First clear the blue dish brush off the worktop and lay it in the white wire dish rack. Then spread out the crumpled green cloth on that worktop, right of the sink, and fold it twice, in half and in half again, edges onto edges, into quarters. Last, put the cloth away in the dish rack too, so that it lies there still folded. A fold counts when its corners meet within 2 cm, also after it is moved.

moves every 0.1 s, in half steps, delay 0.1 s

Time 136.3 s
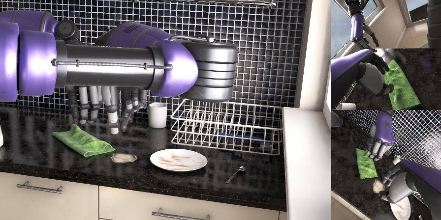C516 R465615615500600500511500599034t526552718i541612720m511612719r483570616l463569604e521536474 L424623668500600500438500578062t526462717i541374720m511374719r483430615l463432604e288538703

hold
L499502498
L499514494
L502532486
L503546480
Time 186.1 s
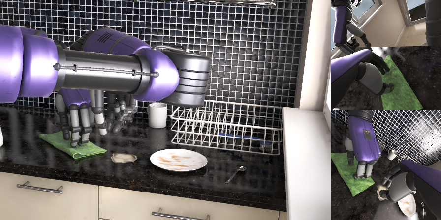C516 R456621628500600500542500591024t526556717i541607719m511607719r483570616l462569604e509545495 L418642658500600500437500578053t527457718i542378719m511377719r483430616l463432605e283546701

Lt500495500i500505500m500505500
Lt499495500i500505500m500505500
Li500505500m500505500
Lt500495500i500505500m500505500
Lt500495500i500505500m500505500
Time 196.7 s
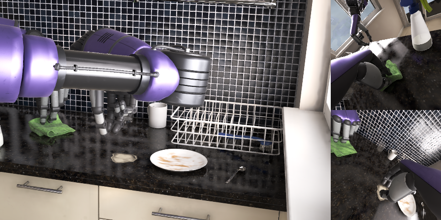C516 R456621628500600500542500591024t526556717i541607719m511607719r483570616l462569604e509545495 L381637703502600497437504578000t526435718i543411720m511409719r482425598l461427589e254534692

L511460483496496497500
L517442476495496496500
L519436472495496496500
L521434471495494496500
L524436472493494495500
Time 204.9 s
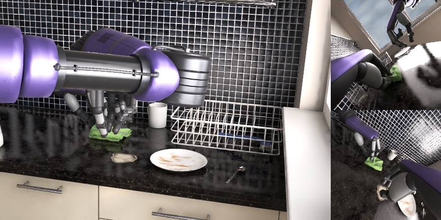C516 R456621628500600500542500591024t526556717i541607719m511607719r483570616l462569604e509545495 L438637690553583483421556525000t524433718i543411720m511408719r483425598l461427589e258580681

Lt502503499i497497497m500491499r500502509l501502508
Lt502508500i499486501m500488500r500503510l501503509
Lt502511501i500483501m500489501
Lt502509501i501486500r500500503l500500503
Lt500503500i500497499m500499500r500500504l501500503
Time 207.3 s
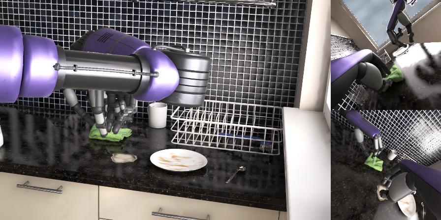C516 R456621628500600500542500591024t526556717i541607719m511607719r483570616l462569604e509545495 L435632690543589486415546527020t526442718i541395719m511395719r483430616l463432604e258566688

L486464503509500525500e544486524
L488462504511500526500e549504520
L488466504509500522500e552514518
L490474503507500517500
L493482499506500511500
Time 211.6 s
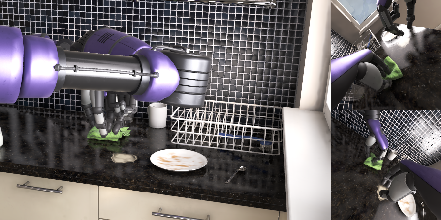C516 R456621628500600500542500591024t526556717i541607719m511607719r483570616l462569604e509545495 L439640690501600500404501528020t527441718i542394720m511393719r483430616l463432604e286573694

Lt499495500i500506500m500505500
Lt499495500i500506500m500506500
Lt500494500i500506500m500506500
Lt500494499i500507499m500506499
Lt500493499i500508499m500507499
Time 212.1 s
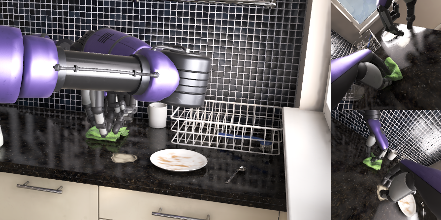C516 R456621628500600500542500591024t526556717i541607719m511607719r483570616l462569604e509545495 L439640690501600500404501528009t526435719i542401720m511400720r483430616l463432604e286573694

Lt500497499i499503499
Lm500506499
Lt501495499i499503499m500502499
Lt502486496i499508498m499505497r500500497l500500498
Lt502478493i498512496m499508495r500500495l501500495
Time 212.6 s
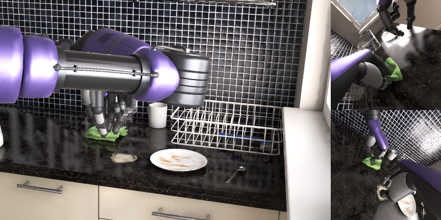C516 R456621628500600500542500591024t526556717i541607719m511607719r483570616l462569604e509545495 L439640690501600500404501528006t526436719i542403720m511404720r483430616l463432604e286573694

Lt503473491i497514495m499511495r500500495l501499495
Lr500500495l502499496
Lr500500495l501499496
Lr499499495l501499496
Lr499499495l500499496
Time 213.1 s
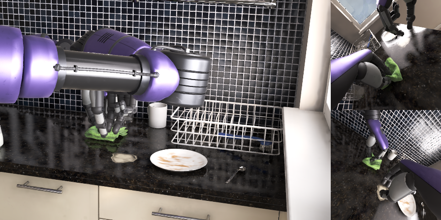C516 R456621628500600500542500591024t526556717i541607719m511607719r483570616l462569604e509545495 L439640690501600500404501528001t525432718i542406720m511405719r483430608l464430597e286573694

Lr499499495l500499496
Lr500499495l500499496
Lr500499496l500499496
Lr500498497l500499497
Lr499498498l500498498
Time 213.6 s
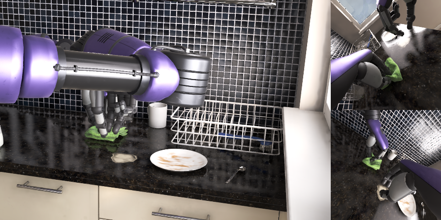C516 R456621628500600500542500591024t526556717i541607719m511607719r483570616l462569604e509545495 L439640690501600500404501528001t525432718i542406720m511405719r483429600l462428591e286573694

Lr499498498
Lr499497498
hold
L497498499
L504482498499500498500
L509462495498500496500
L512446494499500494500
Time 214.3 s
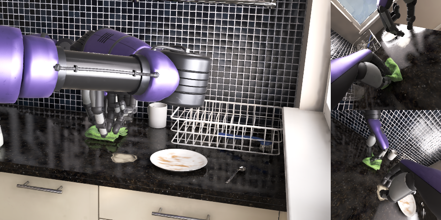C516 R456622628500600500542500591024t526556717i541607719m511607719r483570616l462569604e509545495 L440638690502600500404502528001t525432718i542406719m511405719r482425598l461427589e286573695

L514440493499500494500
L515438494499500494500
L516436496499500494500
L517430498497498490500
L519420497495496487500m499511495
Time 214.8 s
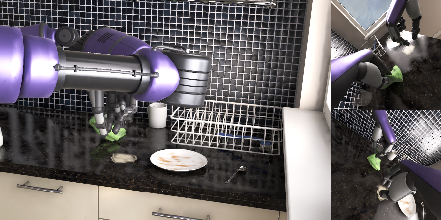C516 R456622628500600500542500591024t526556717i541607719m511607719r483570616l462569604e509545495 L445622689508600499404508528000t525432718i542406720m511405719r482425598l461427589e288570696

L517416498494496485500e525496505
L515422499495498487500
L514436502496498488500
L509456500498498492500
L504478498498498496500
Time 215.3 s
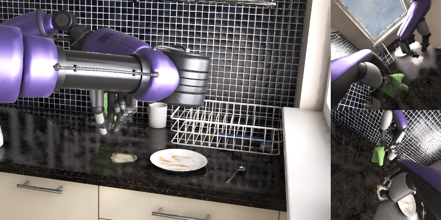C516 R456621628500600500542500591024t526556717i541607719m511607719r483570616l462569604e509545495 L451602689519598496405520525000t525432718i542406719m511405719r482425598l461427589e288567697

hold
L497500499499500498500
hold
hold
hold
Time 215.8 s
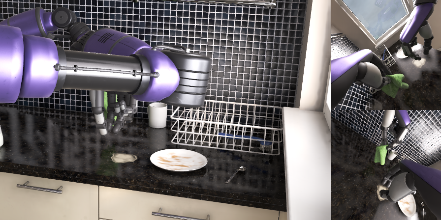C516 R456621628500600500542500591024t526556717i541607719m511607719r483570616l462569604e509545495 L451600688520598495405521525000t525432718i542406719m511405719r482425598l461427589e288567697

hold
hold
hold
hold
L516502492499500498500
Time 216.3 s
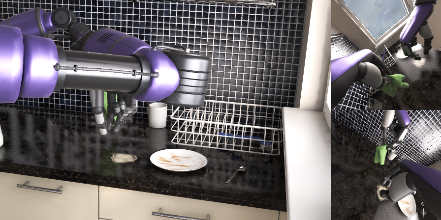C516 R456621628500600500542500591024t526556717i541607719m511607719r483570616l462569604e509545495 L451600688520598495405521525000t525432718i542406719m511405719r482425598l461427589e288567697

L538508482500502496500
L559516474499504494500
L570518470498504492500
L573520466498502492500
L573518466500502491500
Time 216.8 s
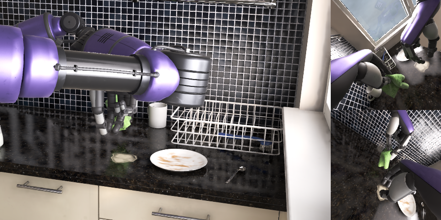C516 R456622628500600500542500591024t526556717i541607719m511607719r483570616l462569604e509545495 L465604683523597492407525527000t525432718i542406719m511405719r482425598l461427589e303576696

L571520467501502488500
L559524471499502485500
L514530488498500483500
L467534506497500481500
L438528519496498479500
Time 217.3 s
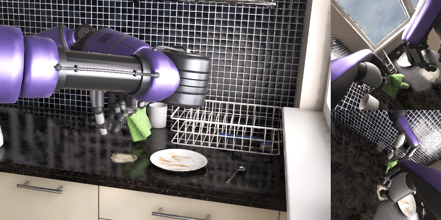C516 R456622628500600500542500591024t526556717i541607719m511607719r483570616l462569604e509545495 L478612677531595490410533529000t525431718i542406719m511404719r482425598l461427589e305584692

L431526520494498480500
L433526519493500483500
L434526521493502486500e440510484
L436524520493502486500e448502487
L442522519494500488500
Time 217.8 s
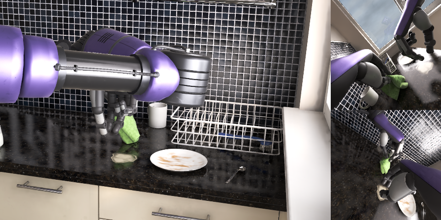C516 R456622628500600500542500591024t526556717i541607719m511607719r483570616l462569604e509545495 L462618682548586486418550527000t525431718i542406719m511404720r482425598l461427589e278584688

L445524515494500488500
L449524515492502489500
L449526515492502489500
L448528516494502488500
L440530515494502488500
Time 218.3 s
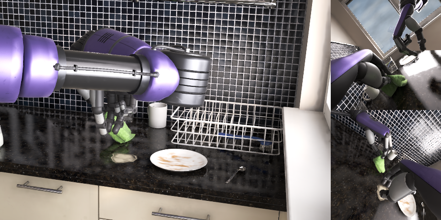C516 R456622628500600500542500591024t526556717i541607719m511607719r483570616l462569604e509545495 L449623686562577482427564523000t525430718i542406720m511404720r482425598l461427589e263595676

L439532516494502492500e495550460
L443534516495504496500e500532473
L453528513497504499500
L463522508496502502500
L477512503496502502500
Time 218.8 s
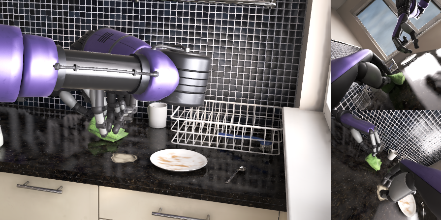C516 R456622628500600500542500591024t526556717i541607719m511607719r483570616l462569604e509545495 L435630691569570480433572521000t525430717i542406720m511404720r482425598l461427589e255605663

hold
hold
hold
hold
hold
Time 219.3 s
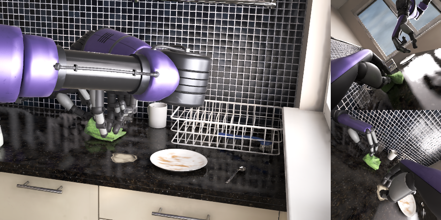C516 R456622628500600500542500591024t526556717i541607719m511607719r483570616l462569604e509545495 L434631691568570479433571521000t525430717i542406720m511404720r482425598l461427589e256604663

hold
L499490498504500507500
L503478496507500517500
L507462496509500525500e519416576
L506456495511500530500e528408580
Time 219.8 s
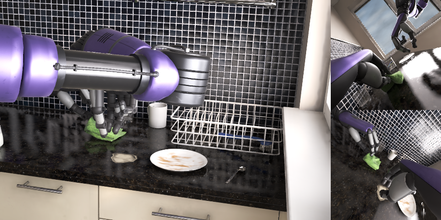C516 R456621628500600500542500591024t526556717i541607719m511607719r483570616l462569604e509545495 L434629691561576480427564523000t525430717i542406720m511404720r482425598l461427589e255593673

L503456496511500530500e535404576
L499458498512498528500e540422560
L482472505510498519500e529466530
L463490508506498512500e512492510
L448512513504498507500
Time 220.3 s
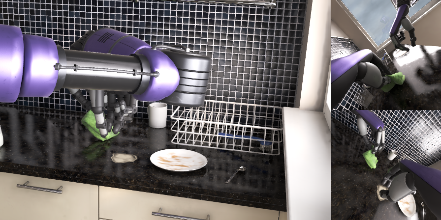C516 R456622628500600500542500591024t526556717i541607719m511607719r483570616l462569604e509545495 L433622691538592488413540528000t525431718i542407719m511405719r482425598l461427589e257571685

L443522516502500504500
L440530515
L440534515
L446534513
L457528509
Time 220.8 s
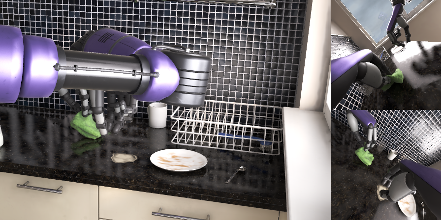C516 R456622628500600500542500591024t526556717i541607719m511607719r483570616l462569604e509545495 L419628696538592490412539528000t525431718i542407719m511405719r482425598l461427589e246568680

L472516503
hold
hold
L495498496
hold
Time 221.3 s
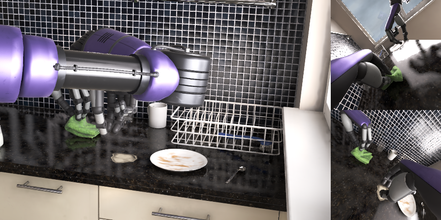C516 R456621628500600500542500591024t526556717i541607719m511607719r483570616l462569604e509545495 L415631697536592489412538528000t525431718i542407719m511405719r482425598l461427589e245569679

hold
L494500497
hold
hold
hold
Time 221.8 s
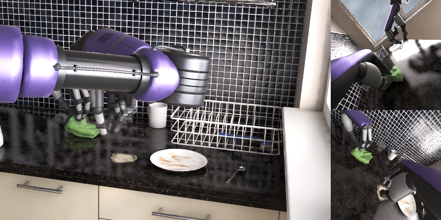C516 R456622628500600500542500591024t526556717i541607719m511607719r483570616l462569604e509545495 L415632697536593489412538528000t525431718i542407719m511405719r482425598l461427589e245569680

L480506492500496504500
L467514484502490508500
L459516478504488512500
L463516477503490514500
L473512478503494514500
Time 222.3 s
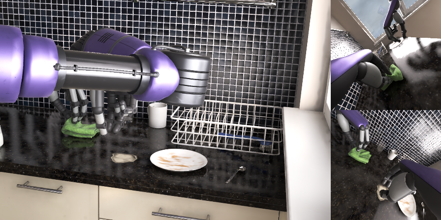C516 R456621628500600499542500591024t526556717i541607719m511607719r483570616l462569604e509545495 L409635695531595493408532522000t525431718i542407719m511405719r482425598l461427589e239560679

L480508479502496512500
L487500484
L492496489499502503500
hold
hold
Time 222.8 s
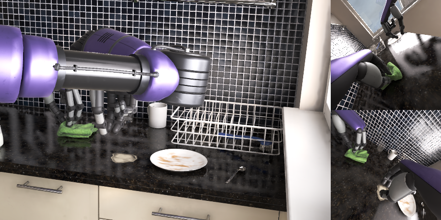C516 R456621628500600500542500591024t526556717i541607719m511607719r483570616l462569604e509545495 L406637693524597495405525519000t525431718i542407719m511405719r482425598l461427589e239557679

hold
hold
hold
L496496493
hold
hold
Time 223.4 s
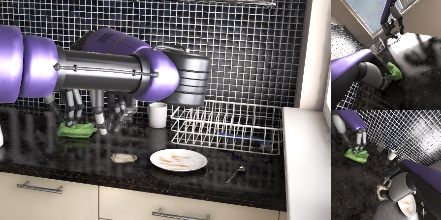C516 R456622628500600500542500591024t526556717i541607719m511607719r483570616l462569604e509545495 L406637693524597495405525520000t525431718i542407719m511405719r482425598l461427589e239556680

L495496494
hold
Lt503480493i498509497m500509496r500500501l501501501
Lt503492497i499501499m500501498r500504505l501501503
Lt502506499i499491500m500493499r500501509l501502508
Lt501510500i500487501m500490500r500502510l501503508
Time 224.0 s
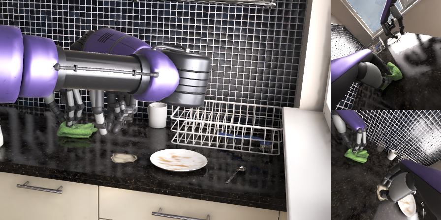C516 R456621628500600500542500591024t526556717i541607719m511607719r483570616l462569604e509545495 L406637693524597495405525520001t525431717i541404719m511403719r482428603l462428593e239556680

Lt501512501i500489500m500491501r500501507
Lr500500503l500501503
Lt500502500i500499499m500499500r500500504l500500503
Li500501500
Lr500500504l501500503
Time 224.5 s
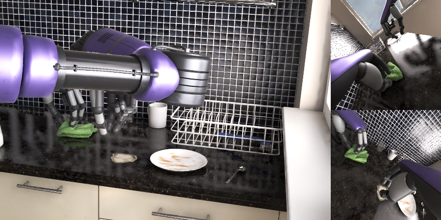C516 R456621628500600500542500591024t526556717i541607719m511607719r483570616l462569604e509545495 L406637693524597495405525520021t526442717i542394719m511394719r483428612l462430601e239556680

Lr500501503l501500503
hold
Ll501501502
Lr500501501
L494488492e524470524
L490476494e517468520
L492466493501502502500
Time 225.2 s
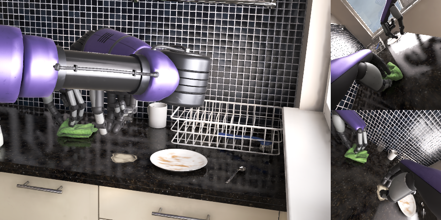C516 R456622628500600500542500591024t526556717i541607719m511607719r483570616l462569604e509545495 L405636693524597495405525520020t526442717i541395719m511394719r483430616l463431604e238557679

L497460490501504506500
L502460487501508511500
L506462486501510511500
L504462487501510511500
L499462489501508511500
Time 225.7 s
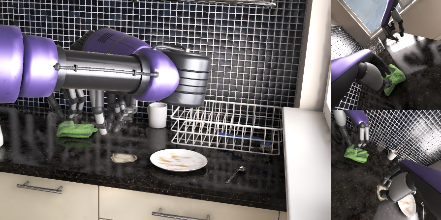C516 R456622628500600500542500591024t526556717i541607719m511607719r483570616l462569604e509545495 L406628693517599496405517524020t526442717i541395719m511394719r483430616l463431604e244546685

L502464495503508510500e573332552
L509470495504510507500e590308548
L518474491504512507500e605310542
L525474491505512506500e610348533
L523478488503510505500e599402525
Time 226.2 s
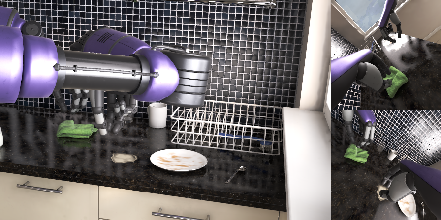C516 R456621628500600500542500591024t526556717i541607719m511607719r483570616l462569604e509545495 L410621693506600498406506534020t526442717i541395719m511394719r483430616l463431604e261511694

L518486491502508504500e580444519
L507492492
L499496494
hold
hold
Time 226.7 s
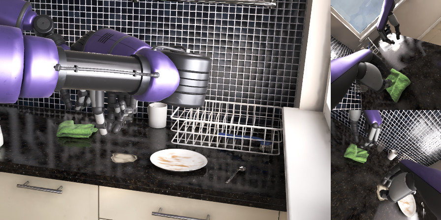C516 R456621628500600500542500591024t526556717i541607719m511607719r483570616l462569604e509545495 L414618692503600499408503538020t526442717i541395719m511394719r483430616l463431604e267505695

L484508499500492496500t500505500i500494500m500495500
L473516500499484494500
L462520502498482492500e470548495
L458518502499482494500i500499500e457580491
L462520500497482495500e457592486
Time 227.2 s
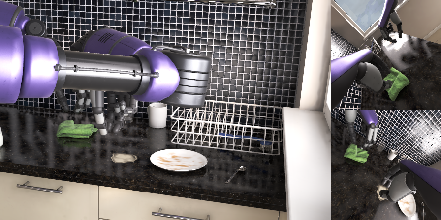C516 R456621628500600500542500591024t526556717i541607719m511607719r483570616l462569604e509545495 L410622692508600499404508528030t526446717i541389719m511390719r483430616l463431604e253524691

L468518494497484495500e473562487
L471518492498486496500e486526491
L475516491498488496500e495508496
L477518491498488496500
L478520493499488498500
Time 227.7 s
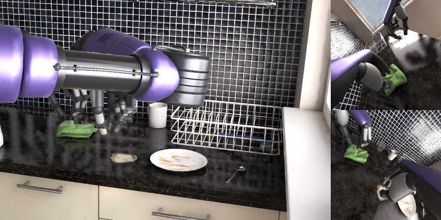C516 R456621628500600500542500591024t526556717i541607719m511607719r483570616l462569604e509545495 L405628693515599499402515511030t526446717i541390719m511389719r483430616l463431604e240557680

L481520494499488498500e502494504
L487520496499488498500e505510502
L488522495499494498500e513494511
L491524496
L494524497
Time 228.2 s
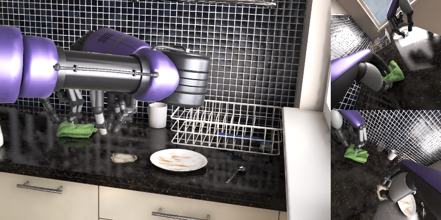C516 R456621628500600500542500591024t526556717i541607719m511607719r483570616l462569604e509545495 L402634693518598500402518501030t526446717i541390719m511389719r483430616l463431604e235566673

L497526495501500502500
L500524496
L497520495
L495510496
L495502496
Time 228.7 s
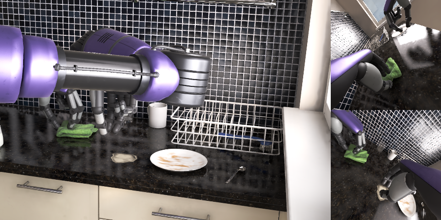C516 R456622628500600500542500591024t526556717i541607719m511607719r483570616l462569604e509545495 L402641693517599500401517501030t526446717i541390719m511390719r483430616l463431604e236565674

hold
hold
Lt500497500i500503500m500504500
Lt500496500i500504500m500505500
Lt500496500i500504500m500505500
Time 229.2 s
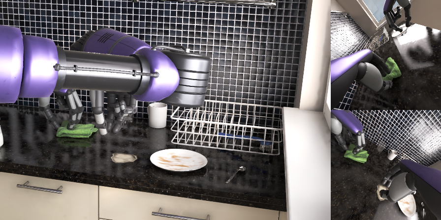C516 R456621628500600500542500591024t526556717i541607719m511607719r483570616l462569604e509545495 L402641693518598500402518501026t526444717i542392719m511392719r483430616l463431604e235565674

Lt500496500i500505500m500505500
Li500505500m500505500
Lt500497500i500505500m500505500
Lt500497500i500505500m500506500
L497500495t500496500i500505500m500506500
